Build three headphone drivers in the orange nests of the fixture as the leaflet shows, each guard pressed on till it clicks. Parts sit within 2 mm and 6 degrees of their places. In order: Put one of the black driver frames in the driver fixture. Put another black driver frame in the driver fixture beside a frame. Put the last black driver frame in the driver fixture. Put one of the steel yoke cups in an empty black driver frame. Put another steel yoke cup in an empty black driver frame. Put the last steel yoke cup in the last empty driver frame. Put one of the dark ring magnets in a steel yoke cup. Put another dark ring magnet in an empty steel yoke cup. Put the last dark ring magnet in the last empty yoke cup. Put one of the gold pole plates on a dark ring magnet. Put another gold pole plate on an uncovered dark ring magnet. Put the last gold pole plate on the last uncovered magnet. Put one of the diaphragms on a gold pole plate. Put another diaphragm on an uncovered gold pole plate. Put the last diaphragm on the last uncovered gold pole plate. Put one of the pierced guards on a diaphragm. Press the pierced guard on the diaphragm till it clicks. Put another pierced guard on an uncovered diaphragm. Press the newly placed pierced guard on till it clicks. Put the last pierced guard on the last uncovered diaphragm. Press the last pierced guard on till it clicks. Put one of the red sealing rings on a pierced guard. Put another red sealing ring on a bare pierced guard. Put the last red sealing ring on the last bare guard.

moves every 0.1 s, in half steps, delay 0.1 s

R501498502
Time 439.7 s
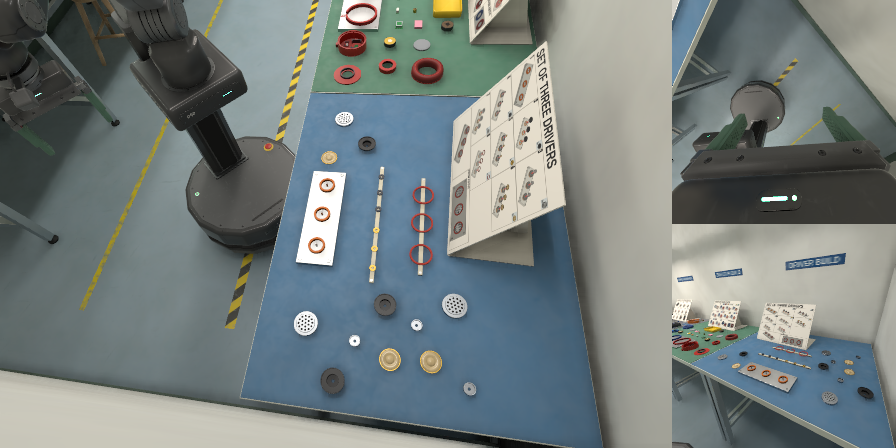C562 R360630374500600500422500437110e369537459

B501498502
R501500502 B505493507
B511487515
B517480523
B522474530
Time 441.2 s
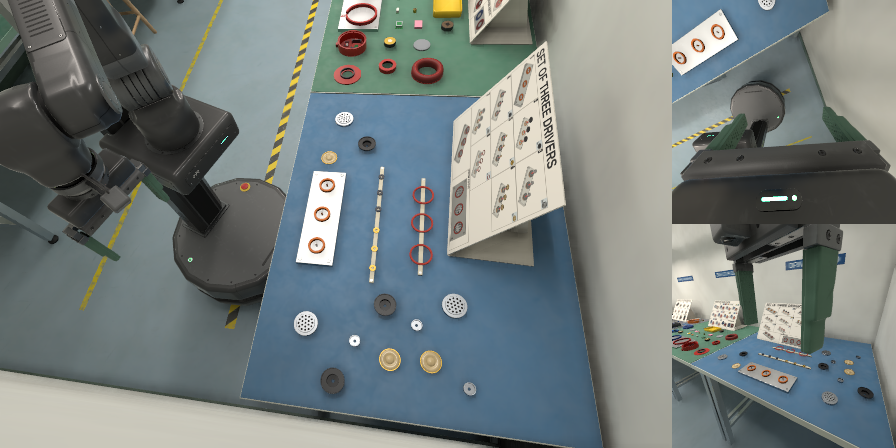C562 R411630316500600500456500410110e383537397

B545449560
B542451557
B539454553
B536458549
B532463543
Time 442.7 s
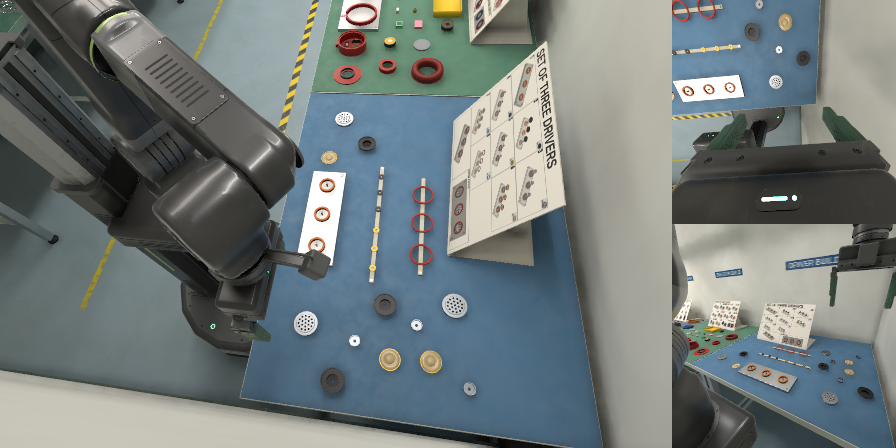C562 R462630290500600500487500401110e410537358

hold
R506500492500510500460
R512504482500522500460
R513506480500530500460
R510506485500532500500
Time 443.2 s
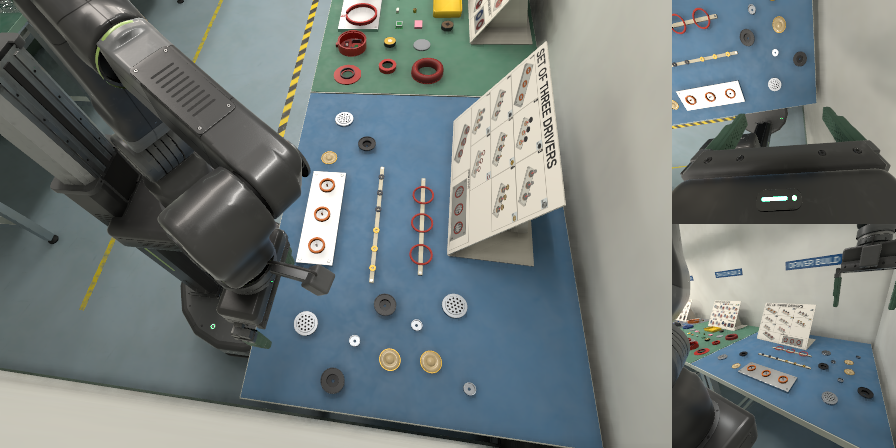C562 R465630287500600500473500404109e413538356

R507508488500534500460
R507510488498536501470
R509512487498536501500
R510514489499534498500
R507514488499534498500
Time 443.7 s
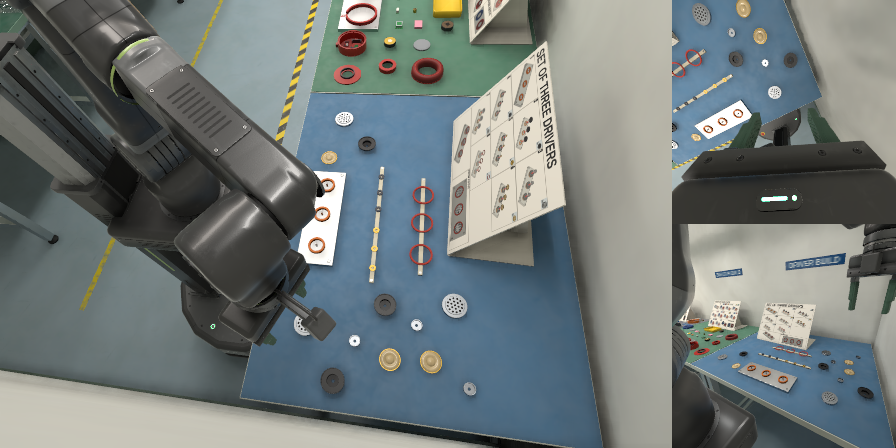C562 R467634283500600500443500418057e417539352

R507516488500536500500
R507520488500536500500
R509522487500534500500
R507524488500534500500
R507528488500536500500
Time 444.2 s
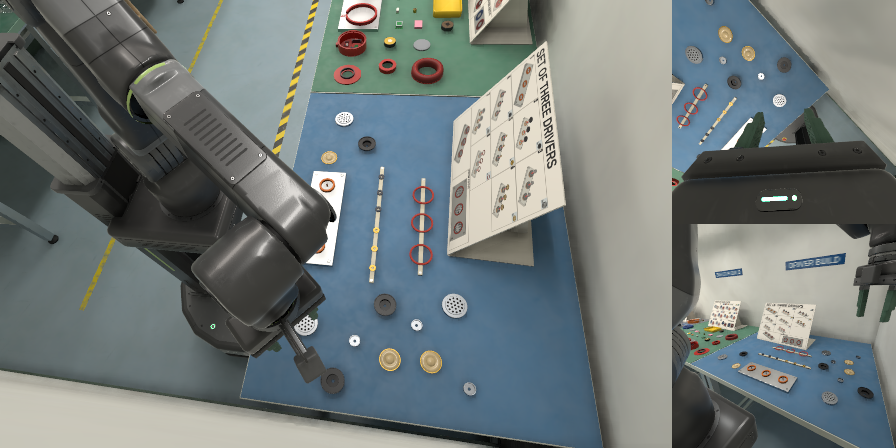C562 R469640279500600500420500441057e421542347

R508530490498536501500
R510534489498534501500
R508536490499534498500
R507540488499536498500
R507544488500536500500
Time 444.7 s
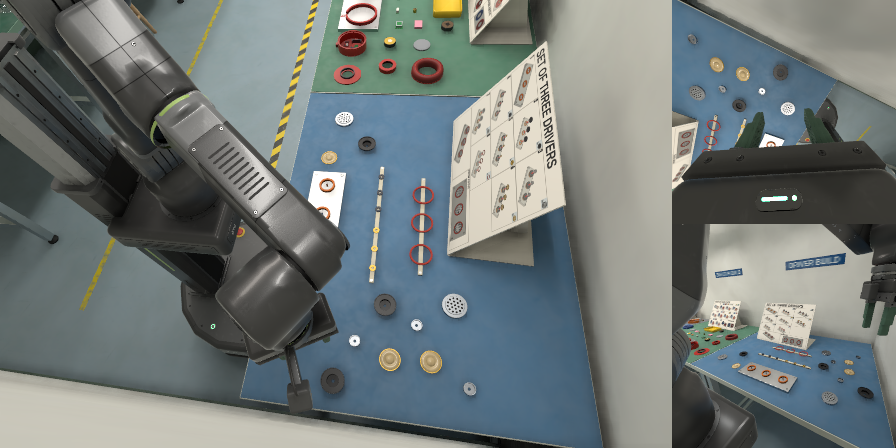C562 R472649275500600500404500471057e426545342

R509550487500534500500
R509556487500534500500
R508562490500534500500
R507576488498532499500
R507590488498528499500
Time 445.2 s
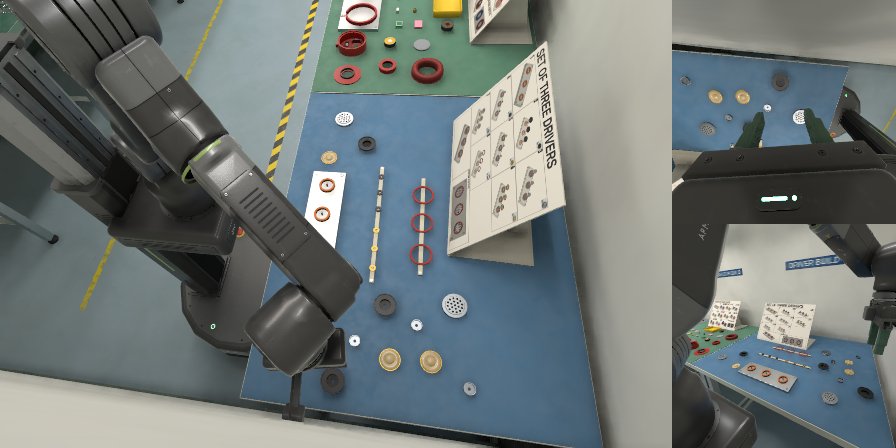C562 R475667271500600500400500502057e434552334

R508598490500520500500
R506602492500512500500
R503600495
R501592498499502498500
R500572500
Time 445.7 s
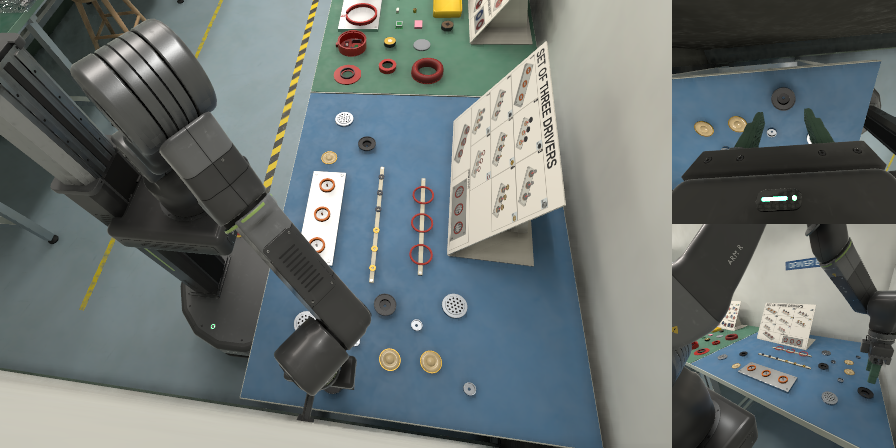C562 R476694269500600501401500513057e445566322

R498550501
R498530501498500501500
R499518502
hold
R499500502
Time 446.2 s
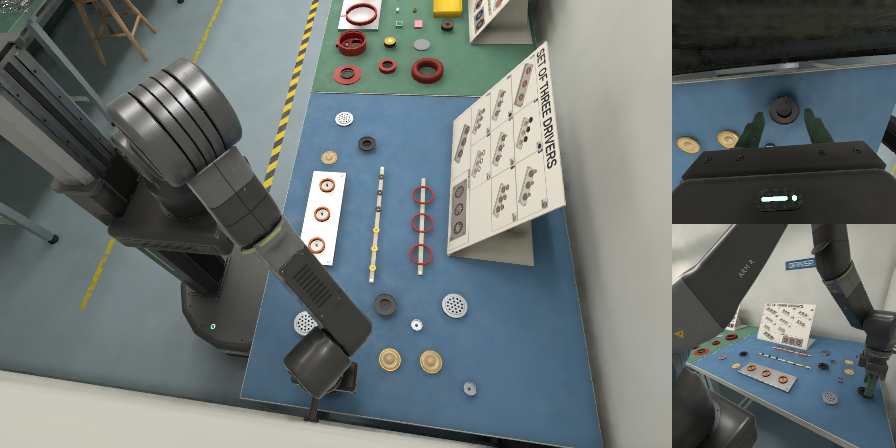C562 R476702269500600500401500513057e449571319

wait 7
R497496503
hold
hold
hold
R499512504
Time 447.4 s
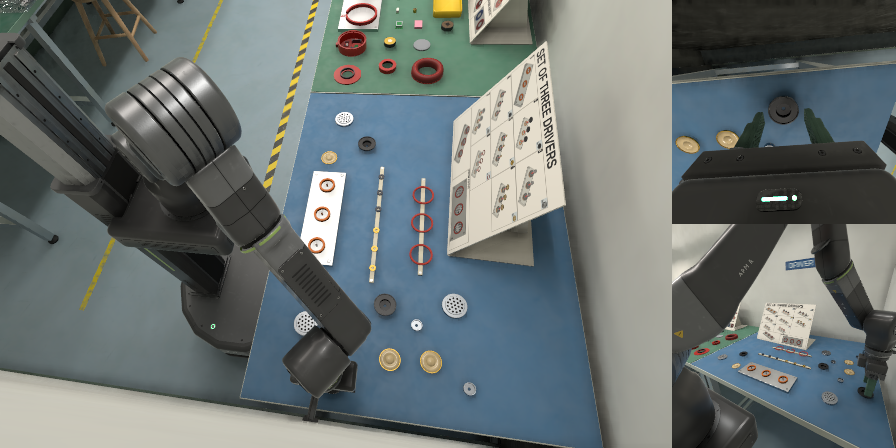C562 R476702269500600500401500513057e449570319

R498524507
R497524505
R499516502
R499512502
R499510502
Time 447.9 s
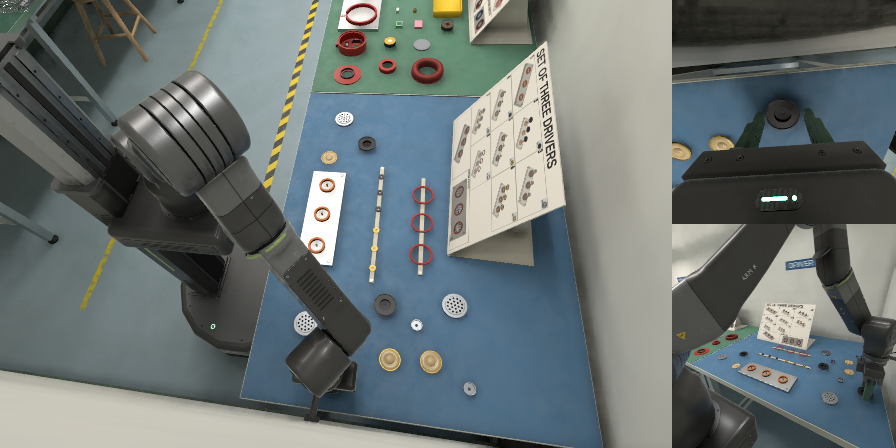C562 R476708269500600500401500513057e451574317

hold
hold
hold
R501498502499500498497
hold
R498498501500500500500
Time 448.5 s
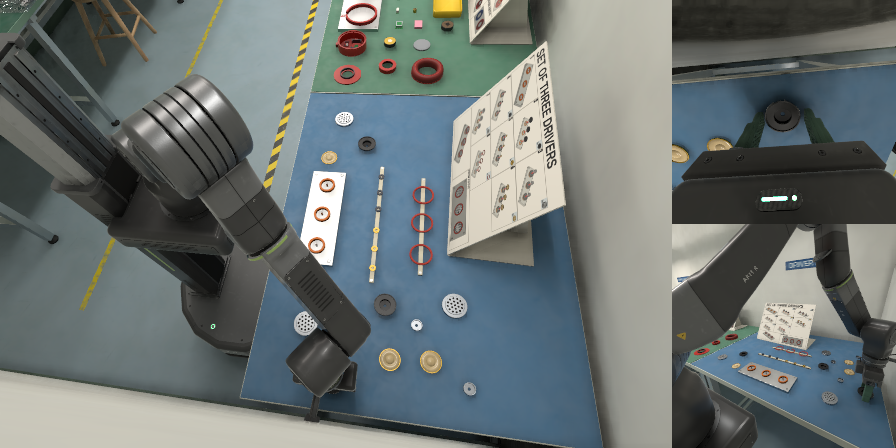C562 R476708269500600500401500513056e451574317

R498498501500500500497
R499498502
R499498502500500500497
R499498502
hold
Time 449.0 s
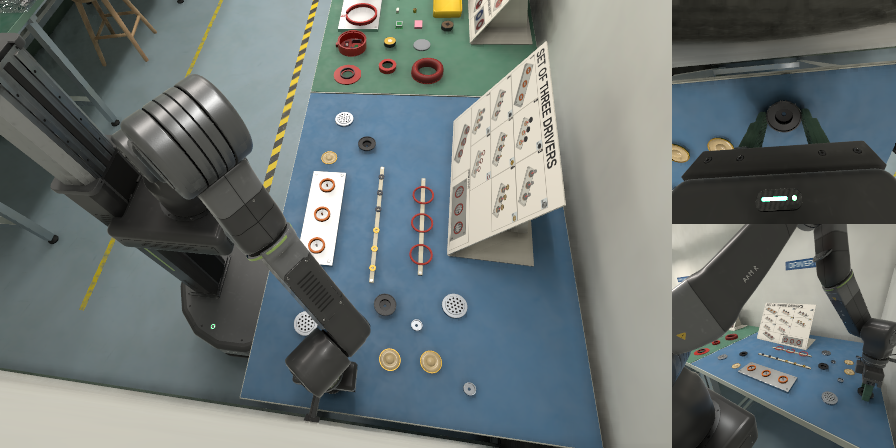C562 R476708269500600500401500513049e451574317

hold
hold
R499480502500500500492
R497458505
R497438519
R494432541
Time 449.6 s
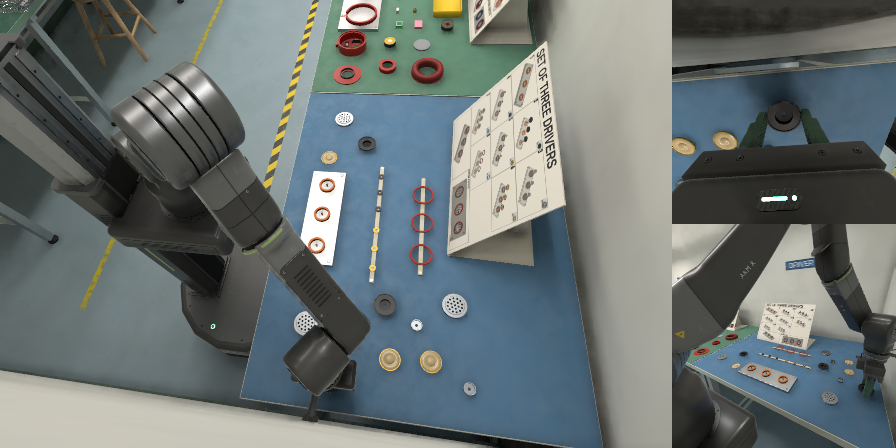C562 R476701271500600500401500513049e448569321

R490442569
R487464590
R486482601
R485494606
R485498606
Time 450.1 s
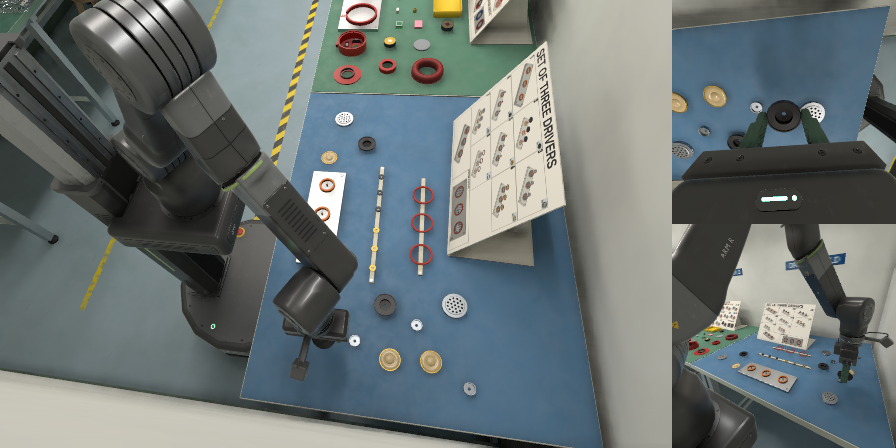C562 R473692294500600500401500513049e444556336

R485498606
R485498606
R485498606
R485498606
R485500606
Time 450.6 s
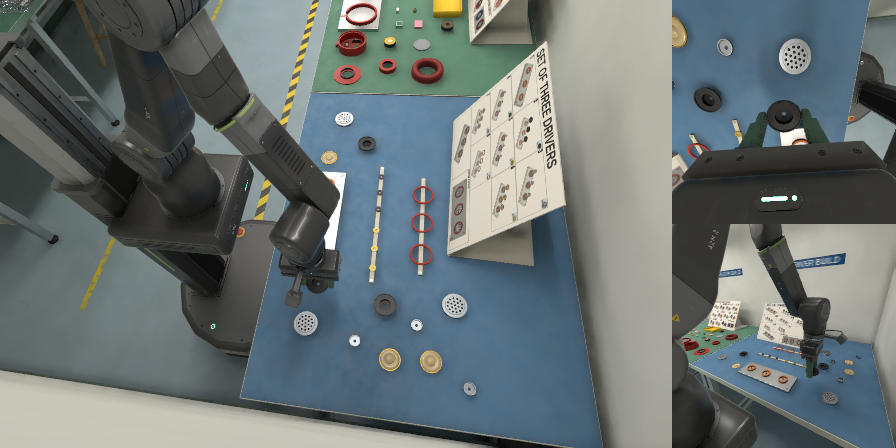C562 R469692322500600500401500513049e443550353

R486500601
R487500592
R490502571
R493504550
R497508528
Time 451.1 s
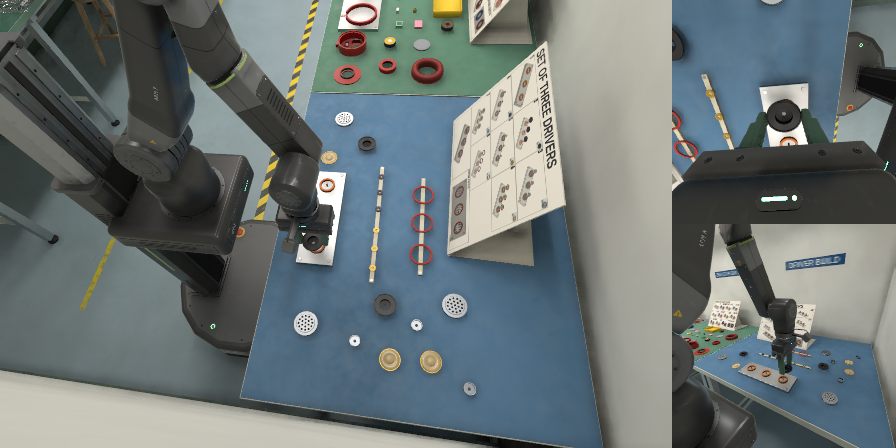C562 R466693344500600500401500513049e443547366

R497508513
R499506502
R498502501
hold
hold
hold
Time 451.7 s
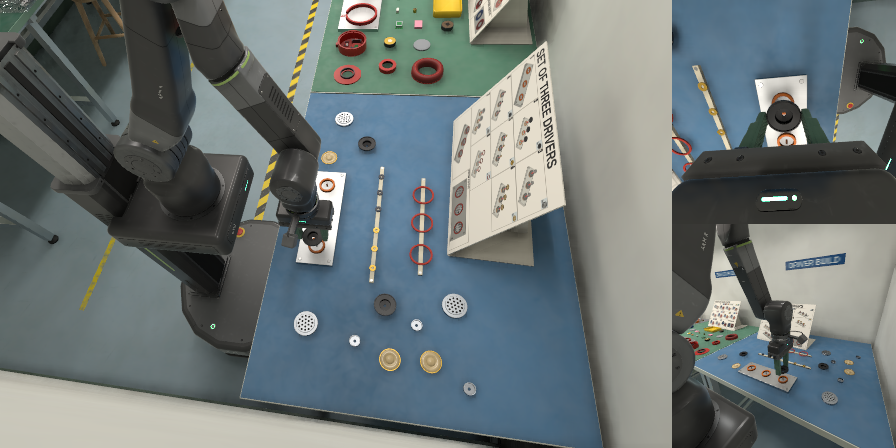C562 R466694346500600500401500513049e444548366

hold
hold
R499500498
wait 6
R501514502
R501526504
R501530502
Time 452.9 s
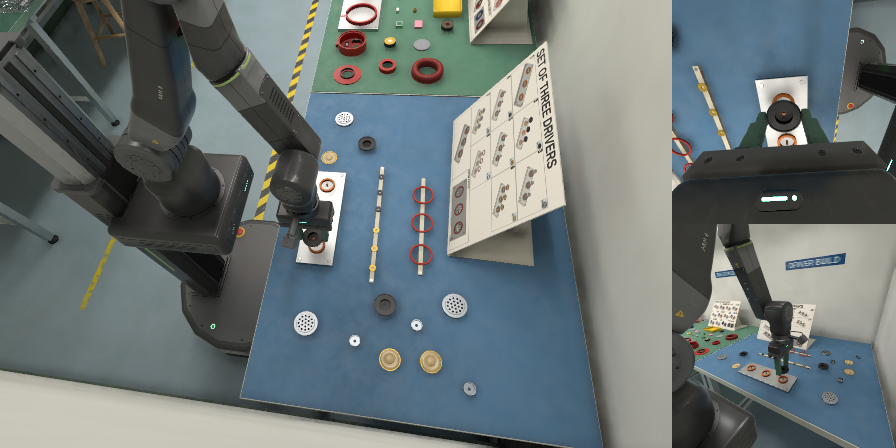C562 R466696345500600500401500513049e447550366

R498528501
R498528501
R498526501
R498520501
R498512501
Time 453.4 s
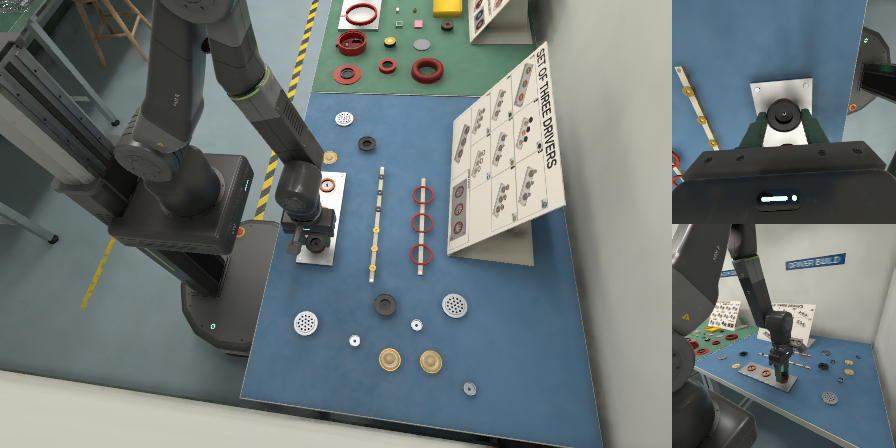C562 R466704346500600500401500513049e455556364

R498506501
hold
hold
R500498500500500500510
R500498500500500500509
hold
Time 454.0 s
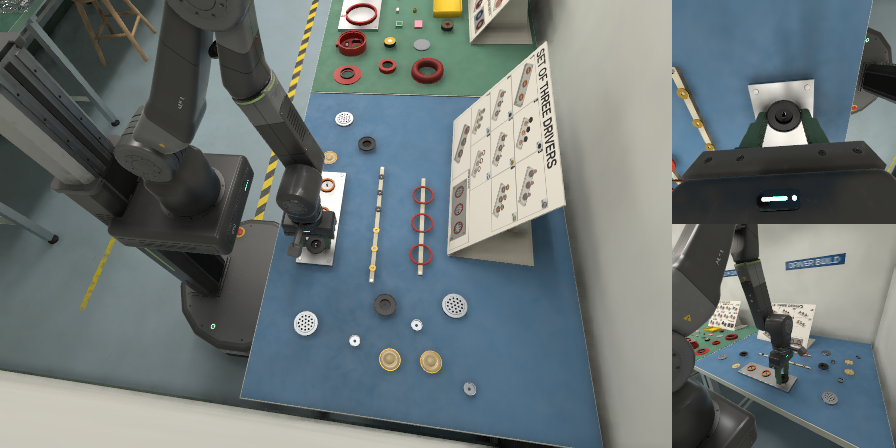C562 R466705346500600500401500513049e456556364

R498500501
hold
hold
hold
hold
R500482500
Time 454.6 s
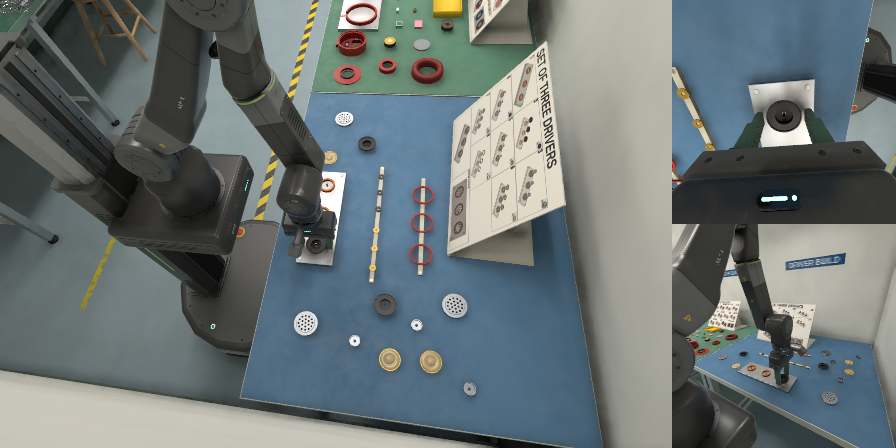C562 R466705346500600500401500513058e456557364

R503466495
R519460478
R539468461
R560480445
R571490433
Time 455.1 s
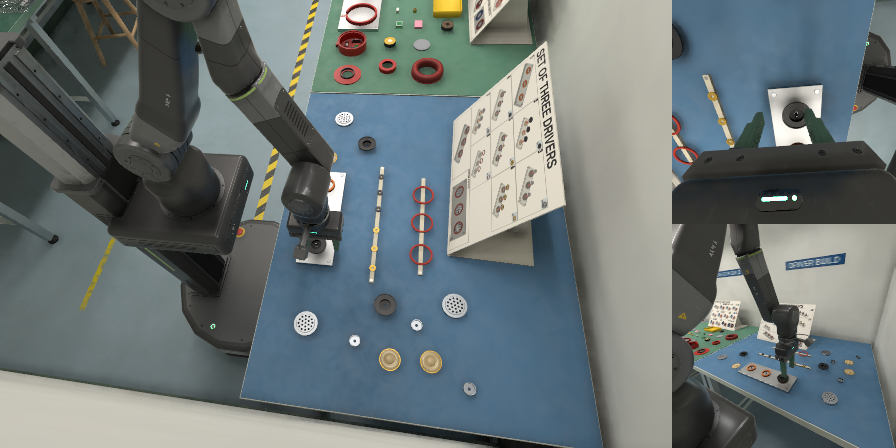C562 R474697338500600500401500513058e450553361

R574496428
R574498428
R574500428
R572502429
R569508432
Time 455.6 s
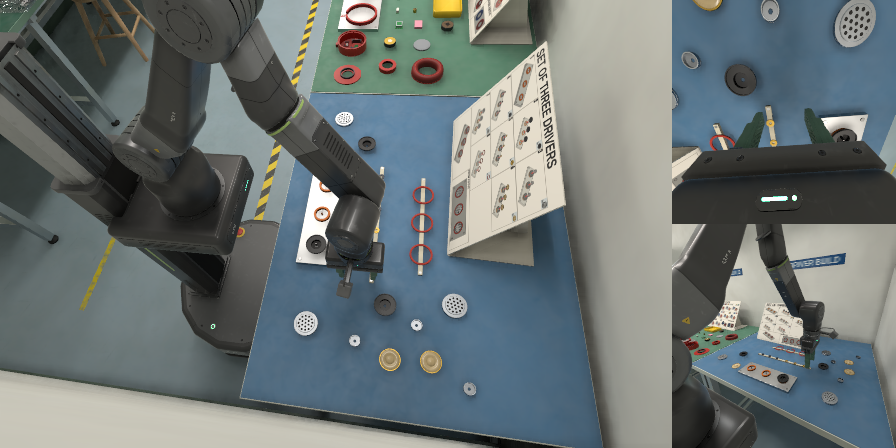C562 R495697318500600500401500513058e457560350

R561516440
R543524460
R523526477
R508522492
R502516499
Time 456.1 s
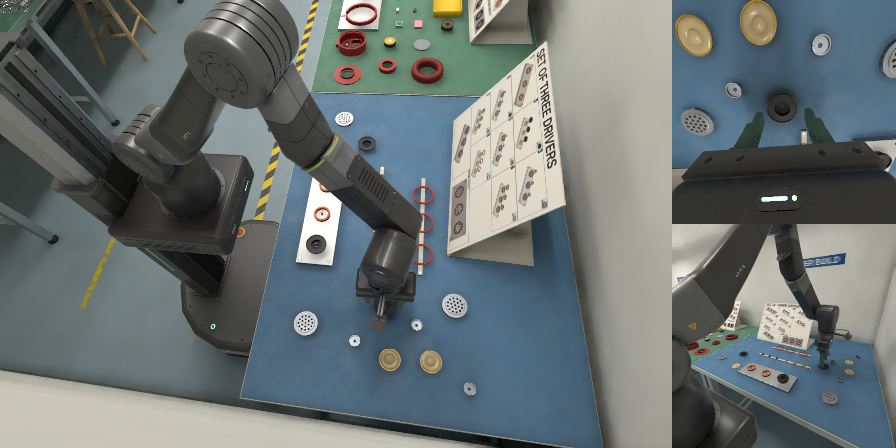C562 R505703308500600500401500513058e464569344

R499508502
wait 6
R499498502
hold
hold
hold
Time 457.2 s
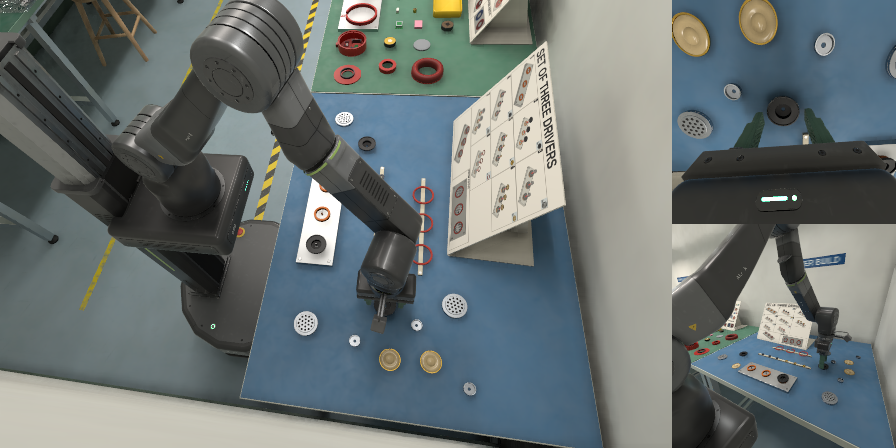C562 R505705308500600500401500513058e465570344

R498502501
R500508500
R500512500
R498512501
R498512501
R498510501
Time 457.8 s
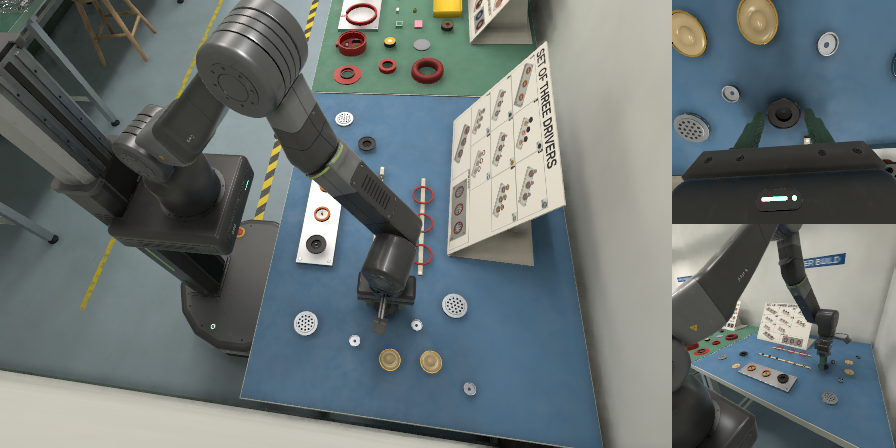C562 R505707308500600500401500513058e467572343

hold
R499500502
hold
hold
R500498500499500498497
hold
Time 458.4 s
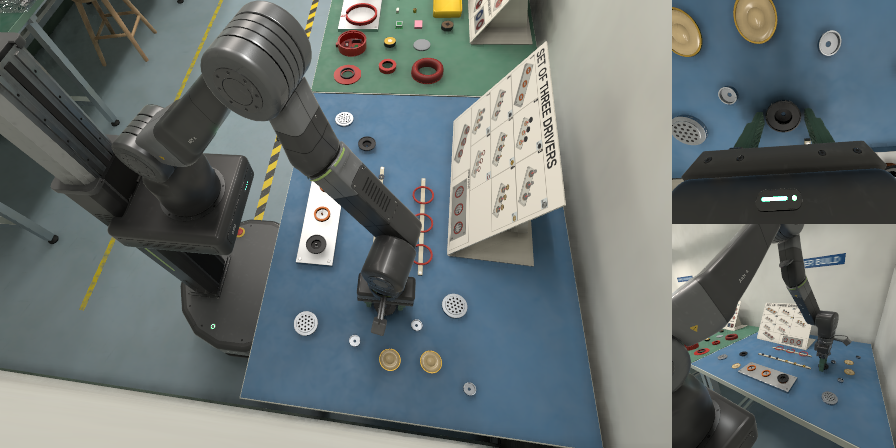C562 R505709308500600500401500513058e467573343

hold
hold
R499500502500500500497
hold
R498498501500500500497
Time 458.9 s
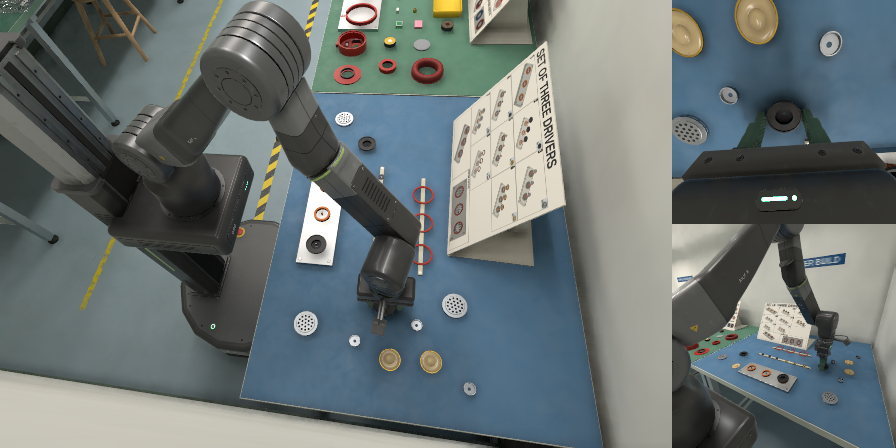C562 R506709308501600500401501513052e467573343

hold
R498498501500500500497
hold
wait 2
R499478502500500500492
R495456505
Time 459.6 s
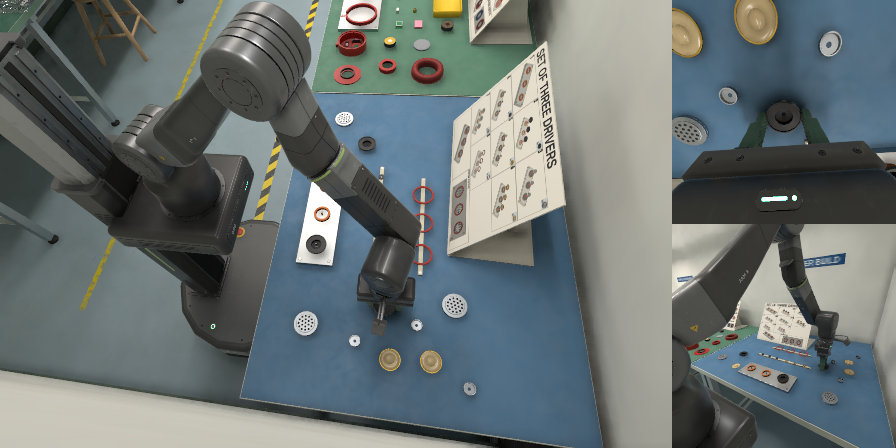C562 R505707308500600500401500513049e466572343

R487436520
R475430540
R461444564
R450466584
R444486592
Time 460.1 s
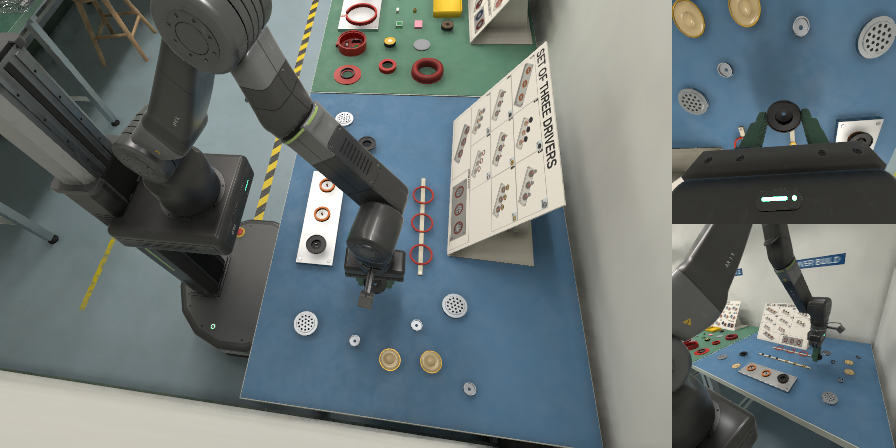C562 R498693321501600500401501513049e455558353

R442496594
R442498594
R442498594
R440500595
R440500595
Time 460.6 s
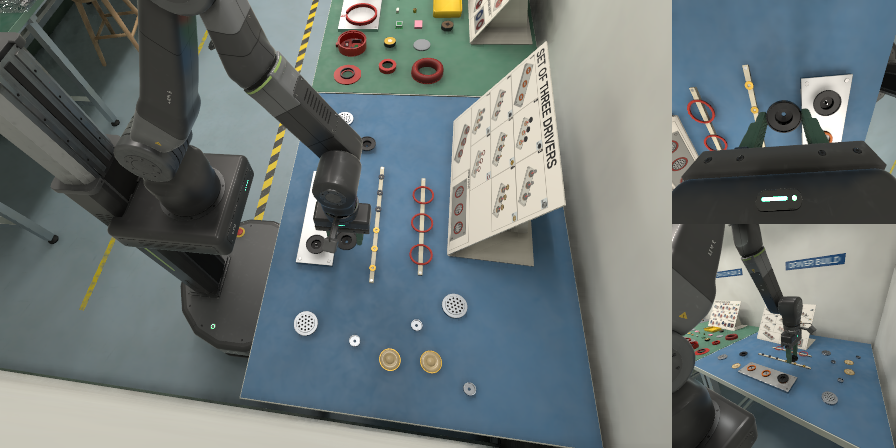C562 R482693346500600500401501513049e448550368

R444498592
R446500585
R458502567
R471504547
R484506525
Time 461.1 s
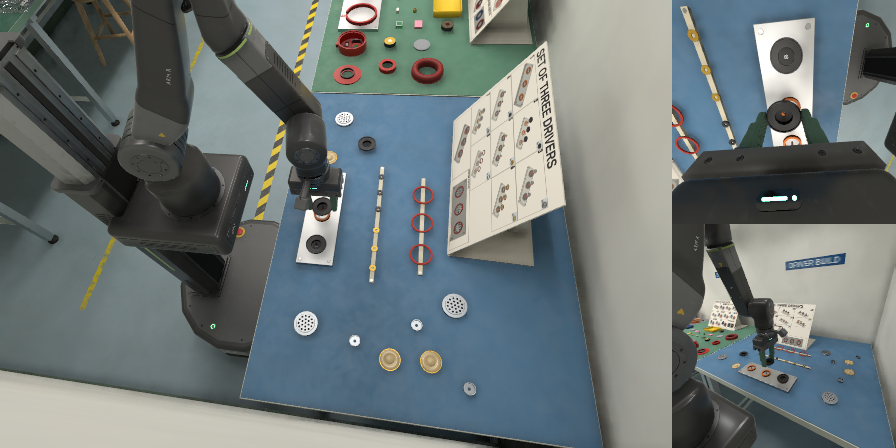C562 R470693366500600500401500513049e443547380

R492510510
hold
R498502501
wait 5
R499500498
hold
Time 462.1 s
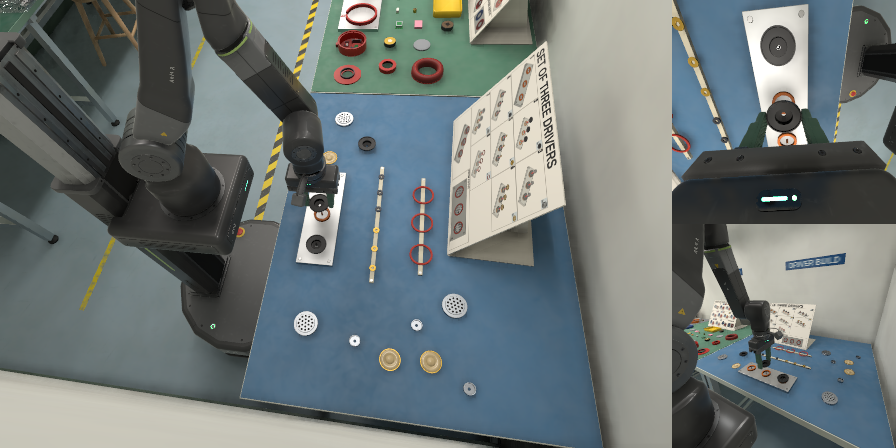C562 R469694368500600500401500513049e444548381

hold
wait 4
R500512500
R500526500
R498532501
R498528501
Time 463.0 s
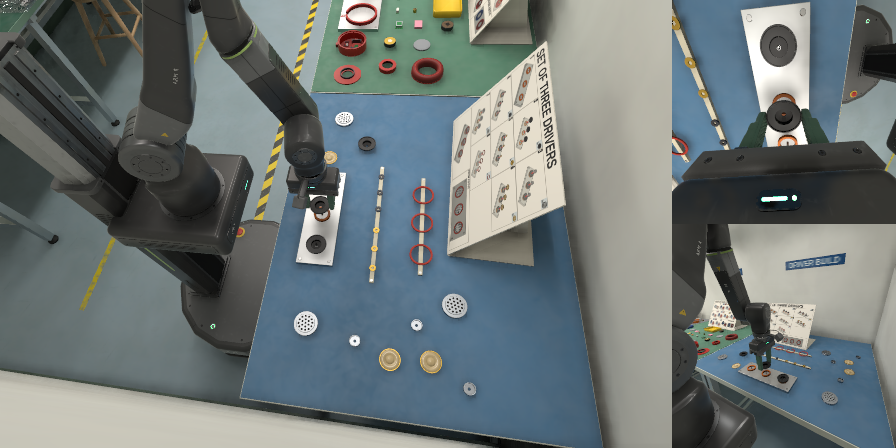C562 R470698368500600500401500513049e450551382

R498526501
R498526501
R498522501
R499514498
R500508500
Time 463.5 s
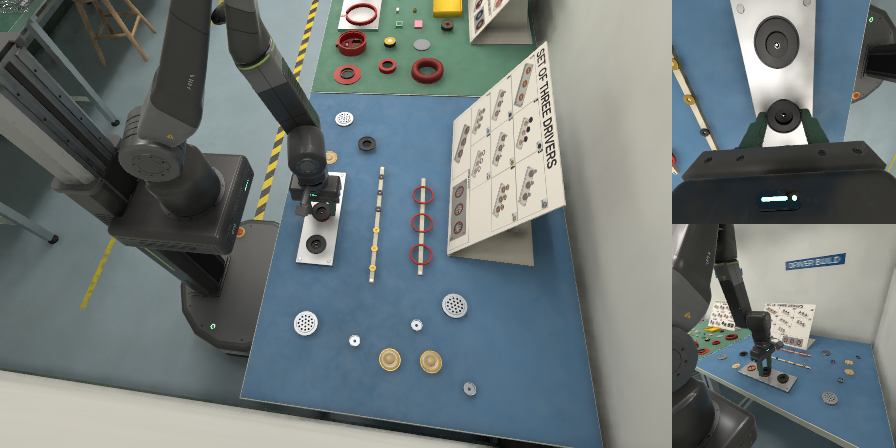C562 R469705367500600500401500513049e456556382

hold
hold
hold
R499500502500500500510
R499500502500500500509
